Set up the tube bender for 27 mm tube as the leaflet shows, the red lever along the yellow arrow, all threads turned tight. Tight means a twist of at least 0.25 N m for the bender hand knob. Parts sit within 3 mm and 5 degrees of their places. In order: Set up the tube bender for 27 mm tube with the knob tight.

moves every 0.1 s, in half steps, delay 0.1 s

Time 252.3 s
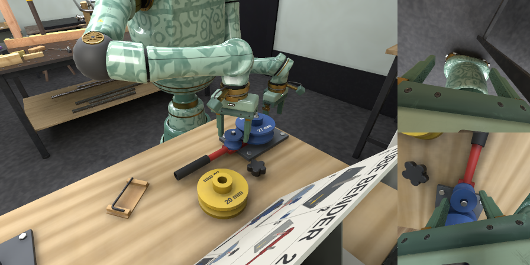C535 R518593377500600501410499543062e447529365 L567625447500600499432499426110e535581512

R500420500
R505418487500498500500
R524448453498494501500
R539486423498490501500
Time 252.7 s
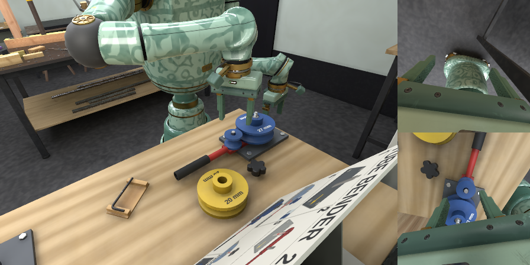C535 R520578372500600501409500542062e449521363 L567625447500600499432499426110e535581512

R544518414498488501500
R539534423497488499500
R530534442499490498500
R517526467499494498500
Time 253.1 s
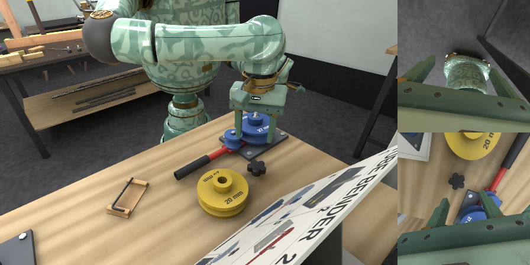C535 R529584356500600501406500534062e457522363 L567625447500600499432500426110e535581512

R507514486
hold
R500500500
hold
R500508500
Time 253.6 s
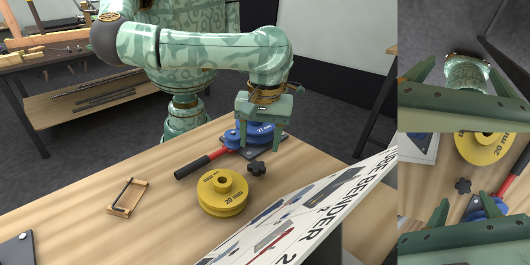C535 R530585354501600500406500533062e458522364 L567625447500600499432499426110e535581512

R500528500
R502548499
R502560499
R502562499
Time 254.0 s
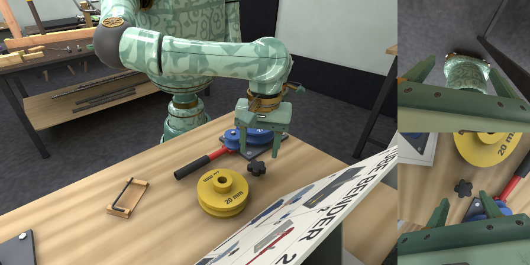C535 R530592354500600500406500533062e459525365 L567625447500600499432499426110e535581512

R500556500e507534512
R500540500498502501500e506528510
hold
R500502500
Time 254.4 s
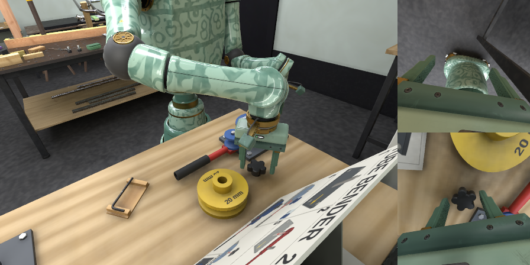C535 R530604354500600500406500534062e461532367 L567625447500600499432499426110e535581512

hold
hold
R501498502500500500460
R501498502500500500460
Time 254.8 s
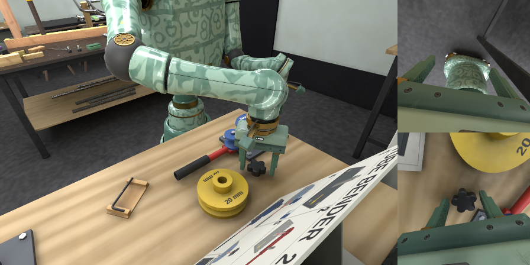C535 R530604354500600500406500534062e461532367 L567625447500600499432499426110e534581512

R500498500500500500460
R498500501500500500490
R498498501500500500490
R500498500500500500490
hold
R501500502
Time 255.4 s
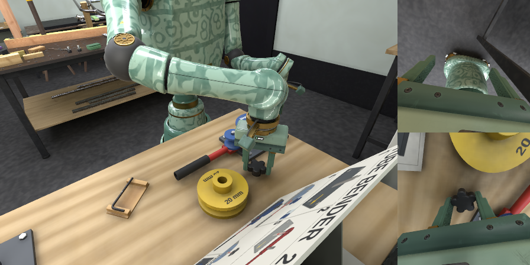C535 R530604354500600500406500534045e461532367 L567625447500600499432499426110e535581512

hold
hold
hold
R498476501
R498448501
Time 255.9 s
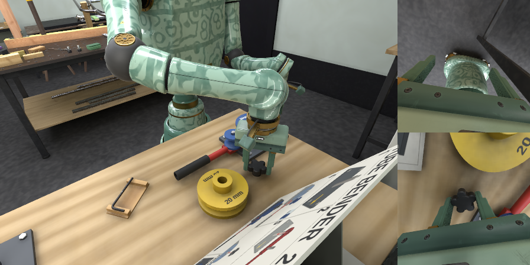C535 R530602354500600500406500534045e461531367 L567625447500600499432499426110e535581512

R498420501
R500402504500498500500
R504400524501492502500
R506414550501486502500
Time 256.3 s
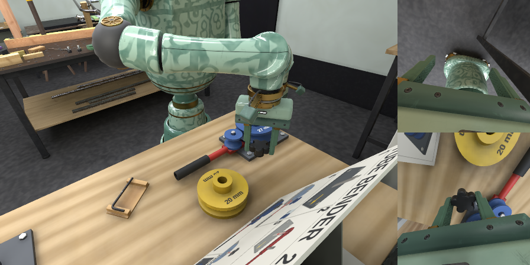C535 R530585355501600499405501532045e459524364 L567625447500600499432499426110e535581512

R511450578501478502500
R516484600503472501500
R518504610503470501500
R514508607501472502500e535516511
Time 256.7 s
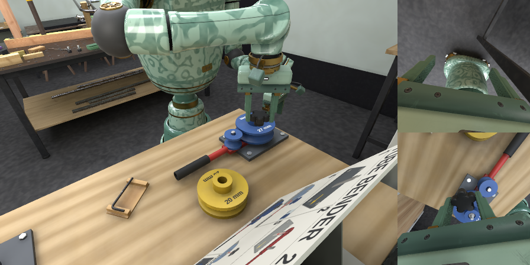C535 R533577376500600500401500512045e462519364 L567625447500600499432499426110e535581512

R512506586501476502500
R508504562503484501500
R505502533502492499500
hold
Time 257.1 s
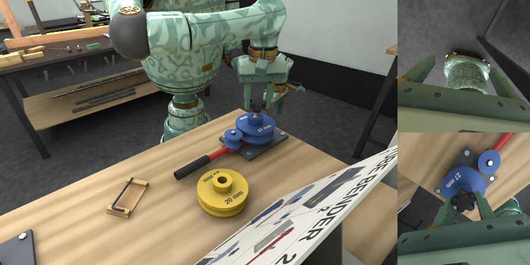C535 R535578389499600500400499500045e467521366 L567625447500600499432499426110e535581512

R498500501500498500500
hold
R500500500
R500504500
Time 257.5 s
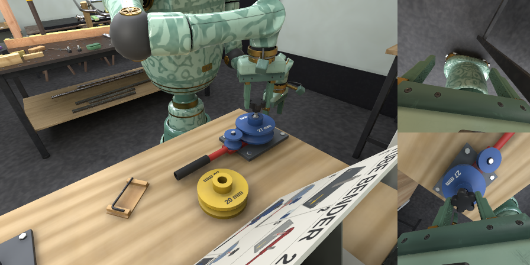C535 R535578390499600500400499499045e467521366 L567625447500600499432499426110e535581512

R501508502
R501510502
R500508500
R498508501
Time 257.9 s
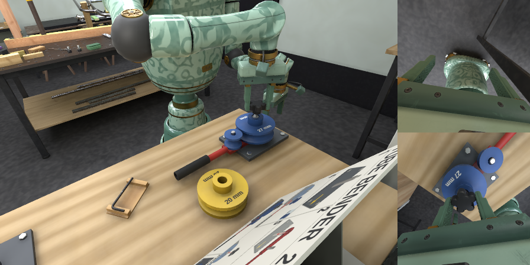C535 R535580390499600500400499499045e468522366 L567625447500600499432499426110e535581512

R500510500
R500512500
R499508498
R500500500500500500500
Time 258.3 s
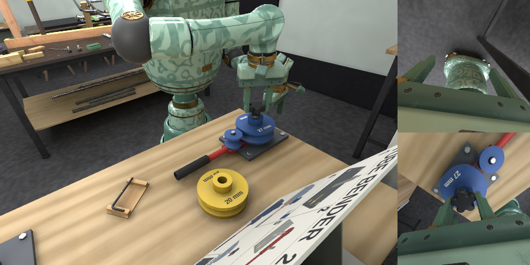C535 R535581390499600501400499499045e468523366 L567625447500600499432499426110e535581512

hold
hold
hold
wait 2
R501500497500518500500
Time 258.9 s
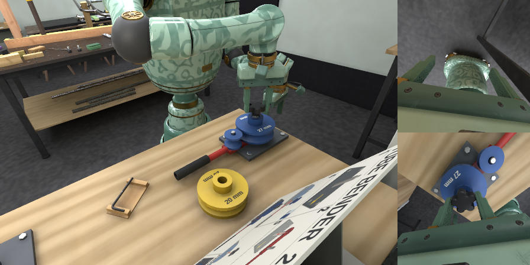C535 R535581390499600501400499499045e468523366 L567625447500600499432499426110e535581512

R501500497500540500500
R501500497500568500500
R501500497500592500500
R501500497500602500500
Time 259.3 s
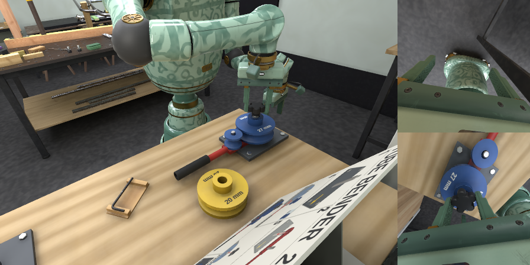C535 R535581390499600501404499528045e467524367 L567625447500600499432499426110e535581512

R501500497500604500500
R501500497500606500500e500514504
R501500497500606500500e501504502
R501500497500606500500e500500500
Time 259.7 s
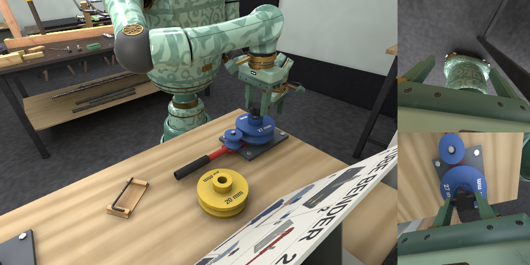C535 R535582390499600501460499592045e467529368 L567625447500600499432499426110e535581512

R501500497500604500500e500502500
R501500497498604501500e503500501
R502500499498604501500e502496499
R502500499500604500500
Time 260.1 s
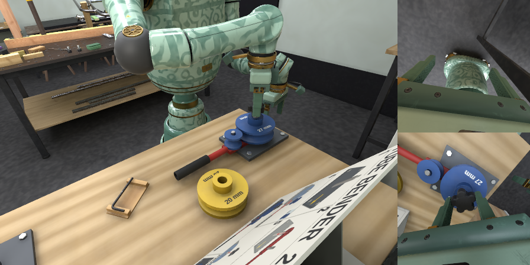C535 R535582390499600501528499596045e467529368 L567625447500600499432499426110e535581512

R501500497500604500500e503502501
R504500498498606501500e504494498
R504500498498604501500e504494498
R503500497500602500500
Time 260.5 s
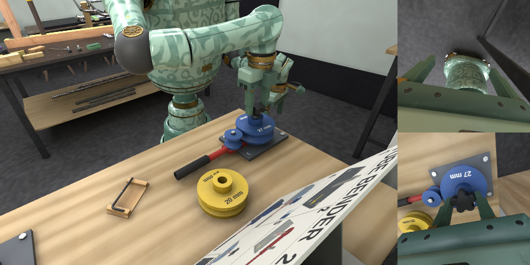C535 R535582390499600501588500547045e467529368 L567625447500600499432499426110e535581512

R503500497500604500500e503500501
R503500497498606501500e504492500
R503500497500604500500e504496500
R505500496500604500500e504500500
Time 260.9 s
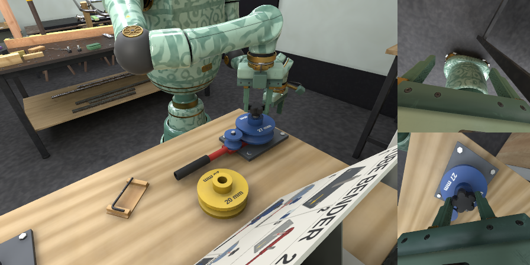C535 R535582390499600501596501471045e467529368 L567625447500600499432499426110e535581512

R505500496501604502500e504500500
R505500496500604500500
R505500496500606500500
R504498494500606500500
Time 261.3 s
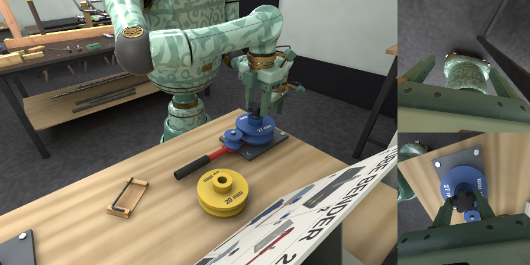C535 R535582390499600501538501408045e467532369 L567625447500600499432499426110e535581512

R504498494500596500500
R504498494500562500500
hold
hold
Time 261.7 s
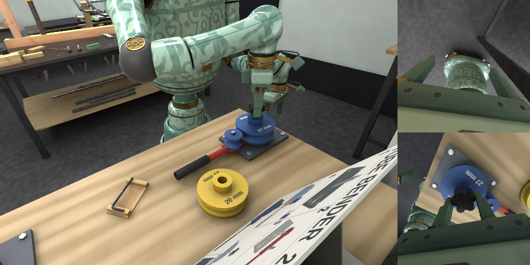C535 R535582390498600501483500401045e467535370 L567625447500600499432499426110e535581512

hold
R500500500500500500500
hold
hold
hold
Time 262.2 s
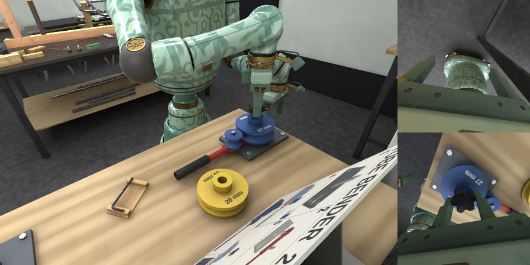C535 R535582390498600501483500401045e467535370 L567625447500600499432499426110e535581512

R500498500
hold
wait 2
R501500497499484498513
R503500497499462498500
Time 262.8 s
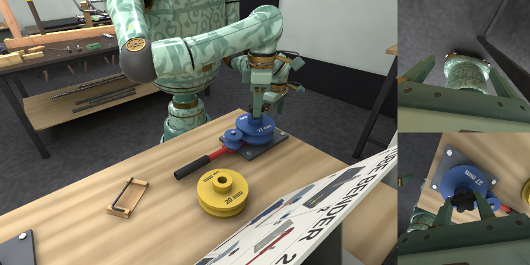C535 R535582390499600501485500401045e467535370 L567625447500600499432499426110e535581512

R503500497500432500500
R501498497500410500500
R500498500500400500500
R498498501500398500500
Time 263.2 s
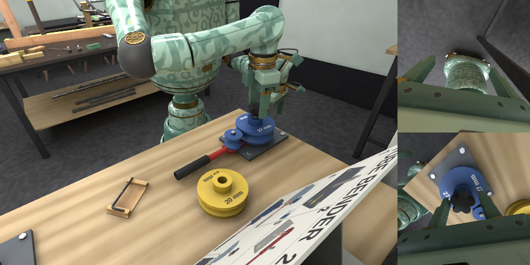C535 R536582389499600500531501405058e467531369 L567625447500600499432499426110e535581512

R498498501500400500500
R498500501500400500500
R500500500500398500500
R500498500500398500500
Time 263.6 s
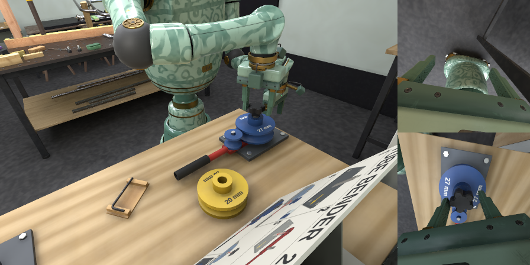C535 R535582389499600500589501455058e467525367 L567625447500600499432499426110e535581512

R498498501500398500500
R499498503500398500500
R501498502500398500500
R500498500500398500500
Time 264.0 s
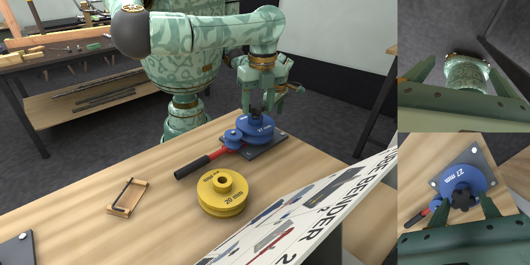C535 R535582390499600500595501531058e468519366 L567625447500600499432499426110e535581512

R500500500500398500500
R498500501502396499500
R498498501503398501500
R498498501500398500500
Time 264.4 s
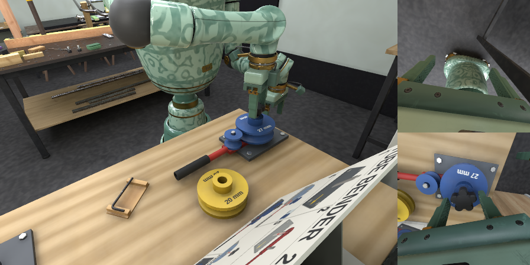C535 R535582390499600501536499593058e469513365 L567625447500600499432499426110e535581512

R501500502500398500500
R501500502500398500500
R500498500500396500500
R498498501502398499500
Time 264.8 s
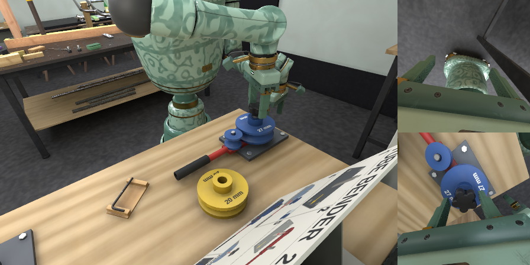C535 R536582390499600500468499595058e470509365 L567625447500600499432499426110e535581512

R498498501502398499500
R498498501500400500500
R498500501500398500500
R500500500500396500500
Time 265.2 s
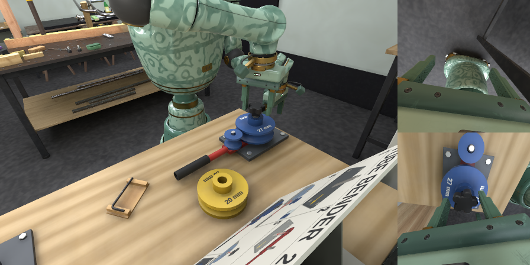C535 R535582390499600500407499536058e471504365 L567625447500600499432499426110e535581512

R500498500500396500500
R500498500500398500500
R498500501500398500500
R498498501501404502500
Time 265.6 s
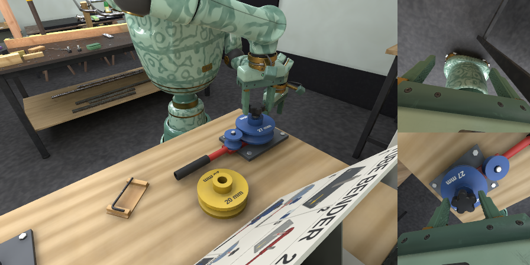C535 R535582389499600500405499468058e472501366 L567625447500600499432499426110e535581512

R498498501501442502500
hold
R501500502500498500500
hold
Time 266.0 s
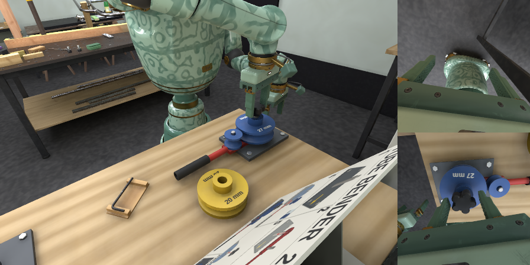C535 R535582390499600500430499429058e473499366 L567625447500600499432499426110e535581512

R500500500500504500460
R500500500500518500460
R498500501500538500460
R498500501499568498490
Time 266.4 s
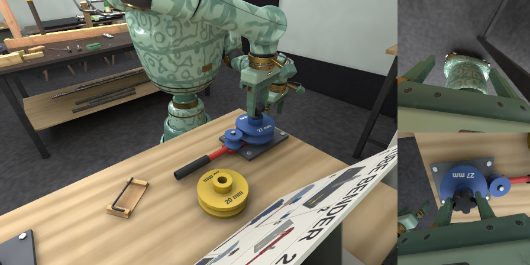C535 R535582390498600500426499433045e473499366 L567625447500600499432499426110e535581512

R500500500500594500490
R500500500500604500490
R500498500499608498500
R501498502500606500500
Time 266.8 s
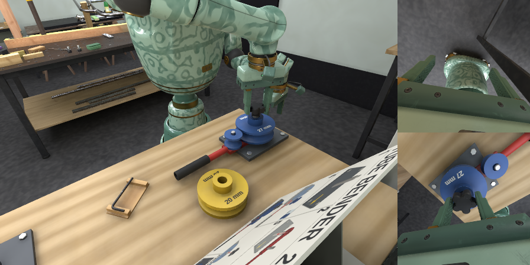C535 R535582390499600501400499492045e472502366 L567625447500600499432499426110e535581512

R503498501498608501500
R503498501498606501500
R503498501500606500500
R504498500500608500500e493528499
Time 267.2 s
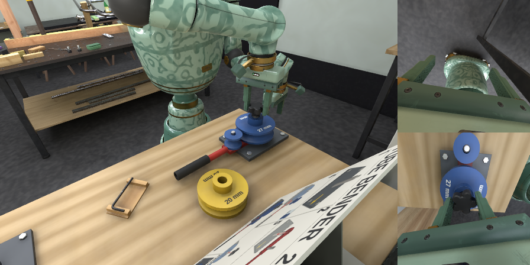C535 R535582390499600501433499575045e470507365 L567625447500600499432499426110e534581512

R504498498498606501500
R504498498498608501500
R504498498499608498500
R506498498499608498500
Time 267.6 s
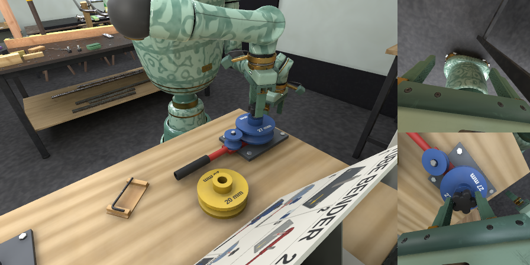C535 R535582390498600501509499600045e469513365 L567625447500600499432499426110e534581512

R506498498497606499500
R505498496497608499500
R505498496497606499500
R505498496498606501500
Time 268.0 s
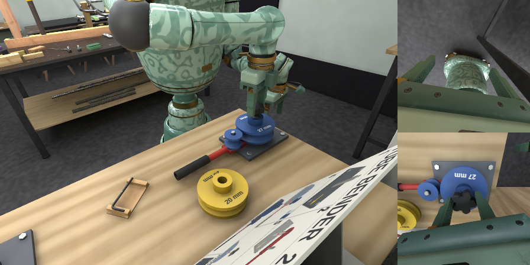C535 R535582390499600502573500569045e468517365 L567625447500600499432499426110e534581512

R502498495498608501500
R502498495496606502500
R502498495496608502500
R502498495498608501500
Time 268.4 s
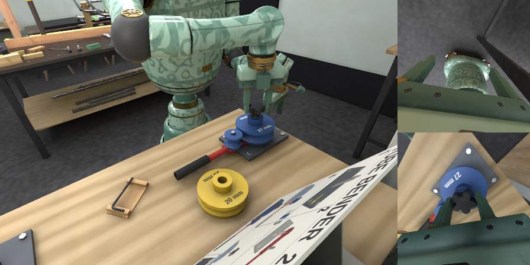C535 R535582391499600501599501483045e467524366 L567625447500600499432499426110e535581512

R500498496498606501500
R500498496498606501500
R500498496500608500500
R499498498500608500500
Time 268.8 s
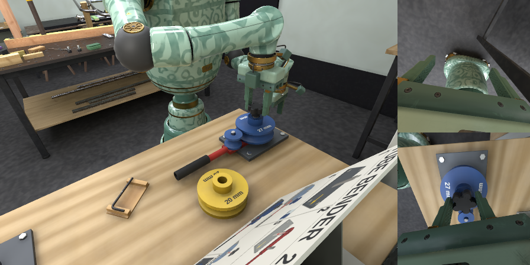C535 R535582390499600501556501417045e467530368 L567625447500600499432499426110e535581512

R499498498500600500500
R499498498500560500500
R499498498500520500500
hold
